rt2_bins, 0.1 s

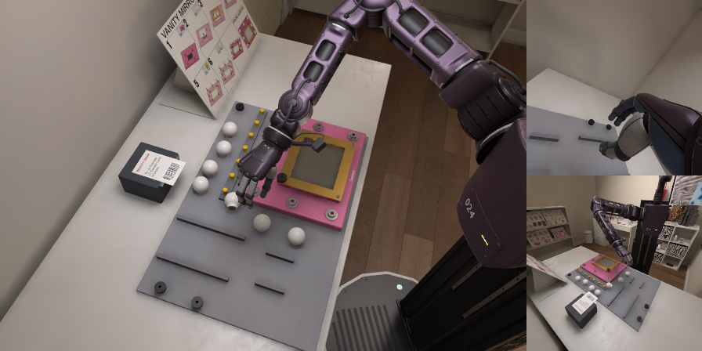R 486 -161 205, 15 33 -93, 76 57 32, 34, tips 12 16 104, 20 63 105, 5 62 105, -9 34 55, -18 32 50. Base. Camera 558 293 943, -10 -57 -82, -99 12 4

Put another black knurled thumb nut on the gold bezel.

0 129 123 120 129 129 121 150 128 128 128 128 128 128 128 128 128 128 128 128 128 128 128 128 128 128
